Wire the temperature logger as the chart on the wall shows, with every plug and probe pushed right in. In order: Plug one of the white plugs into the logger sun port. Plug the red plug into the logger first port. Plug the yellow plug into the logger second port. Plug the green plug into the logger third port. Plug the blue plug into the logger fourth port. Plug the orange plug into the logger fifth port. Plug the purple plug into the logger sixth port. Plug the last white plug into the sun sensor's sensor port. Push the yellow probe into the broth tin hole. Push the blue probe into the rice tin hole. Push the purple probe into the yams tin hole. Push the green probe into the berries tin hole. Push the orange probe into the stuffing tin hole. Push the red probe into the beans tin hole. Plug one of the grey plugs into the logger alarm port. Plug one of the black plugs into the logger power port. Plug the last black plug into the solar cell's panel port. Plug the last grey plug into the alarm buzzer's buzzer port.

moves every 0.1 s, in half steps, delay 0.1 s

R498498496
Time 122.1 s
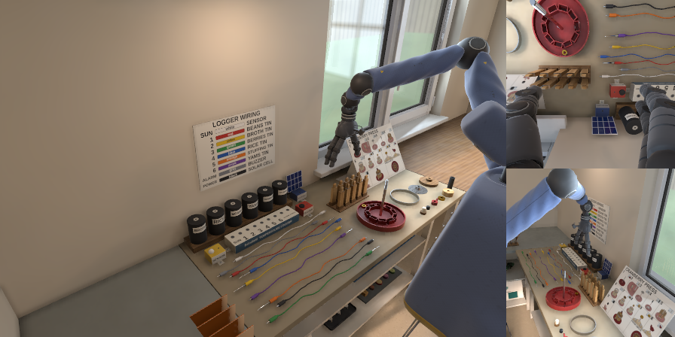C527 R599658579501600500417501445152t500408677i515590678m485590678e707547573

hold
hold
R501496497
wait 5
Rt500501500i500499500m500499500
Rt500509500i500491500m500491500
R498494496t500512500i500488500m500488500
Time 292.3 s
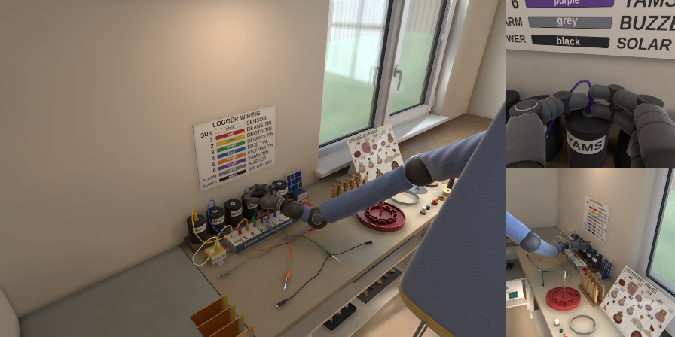C527 R490695567427506568568501573002t500485660i515507662m485512661e652641511

hold
R502508497
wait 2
R499502497t500518488i500486490m500485491
R499498497t500508493i500497494m500495495
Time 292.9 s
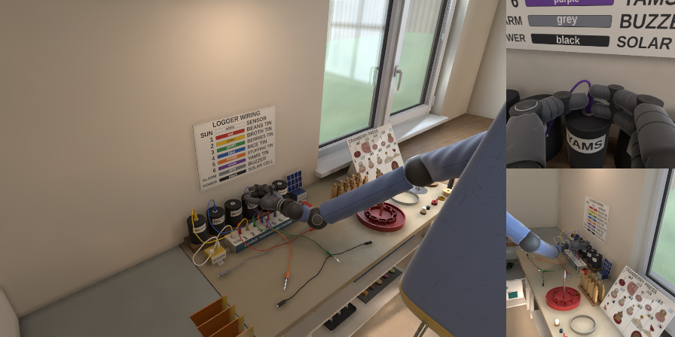C527 R490695567427506568568501573002t500485660i515507662m485512661e652641511

Rt500496498i500510498m500506498
R502496497t500491500i500513498m500510499
R510496487t500490502i500515500m500510500e504498500
R519494481t500493501i500508501m500506501e512498503
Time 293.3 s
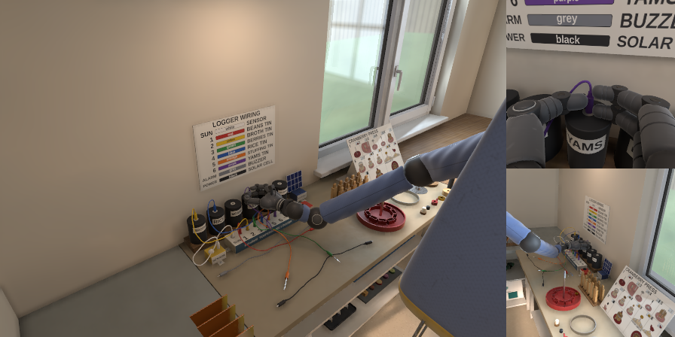C527 R490695567427506568568501573014t500480658i515516659m485518659e653640511

R530494478t500498500e524500503
R537494480e533500503
R542494485t500501500e535498504
R545496492e538498507
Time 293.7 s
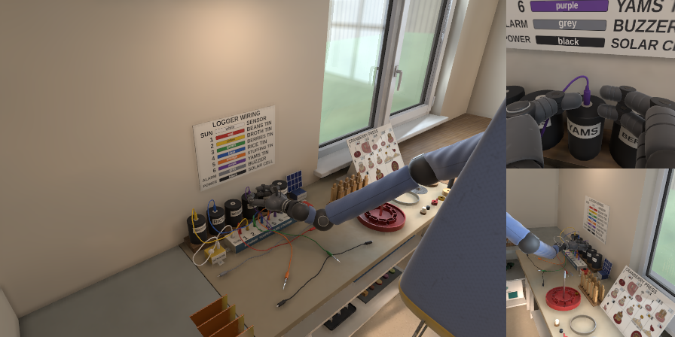C527 R497695563427506568568501573023t500476659i515522660m485522660e660640512

R545496495e539498505
R547496496e539496505
R545494492e537494504
R546494490e539494505
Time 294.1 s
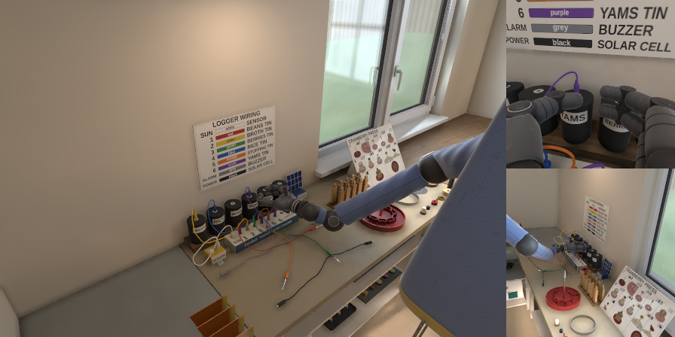C527 R508694562427506568569501573022t500477659i515522660m485522660e669638514

R544492485496500495500e546486509
R544492482491500488500e553474516
R539490477499498474500e549458523
R537492473511494458500e543448530
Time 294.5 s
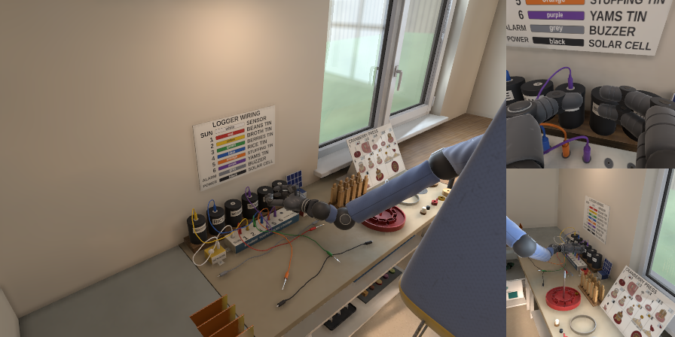C527 R518694559428514568568499573022t500477659i515522660m485522660e680633517

R535492470524488444500e535436535
R533492468535480435500e528428538
R532492466543474428500e519418542
R531494465548470424500e512414542
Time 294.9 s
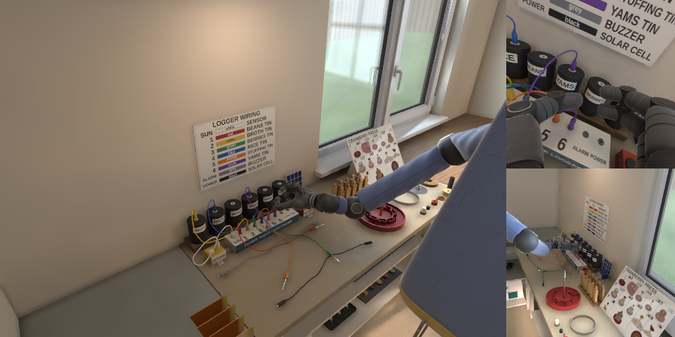C527 R526693553430530565551457574022t500477659i515522660m485522660e686618525

R531492465549464422500e507410539
R529492464547460421500e503406537
R529492464546458423500e498406534
R530494462546454423500e493408531
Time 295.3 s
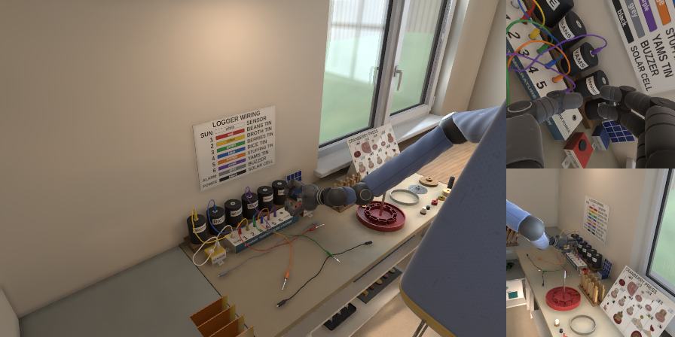C527 R533692545434545561495417556022t500477659i515522660m485522660e686599533

R530494462545450425500e490406529
R529494464543446425500e480408525
R527496463541444429500e470410522
R527496463538440429500e464412518
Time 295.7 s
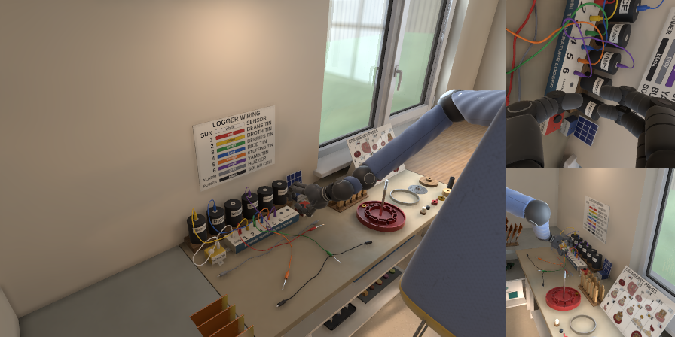C527 R540692538440559555437424513022t500477659i515522660m485522660e681580538

R529498464537438431500e474434512
R529498464536436433500e478448510
R532502463535432435500e480462507
R529504464531428437500e474460505
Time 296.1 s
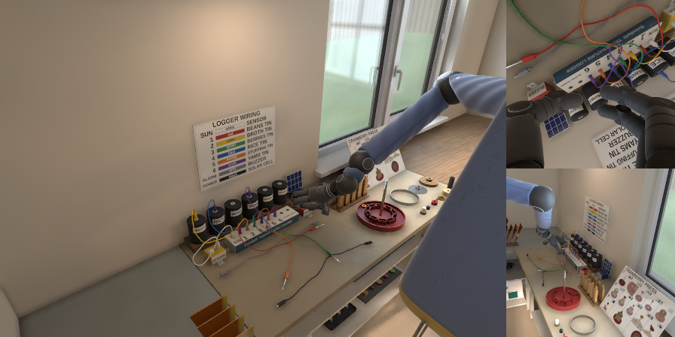C527 R547692530448571547416465459022t500477659i515522660m485522660e677568540

R526508464530426439500e472472504
R524510463528424442500e468474502
R524514463524422444500e464472502
R523512465523420446500e468482502
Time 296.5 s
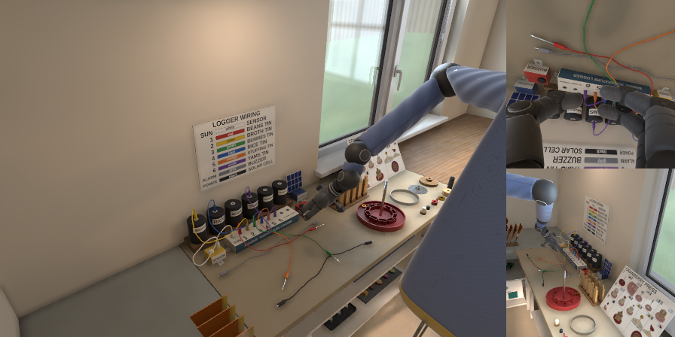C527 R553695522457582537448511415022t500477659i515522660m485522660e671562541

R524512463521416450500
R526514464517414452500e473482502
R525512466515414455500e477490500
R523512465513414459500
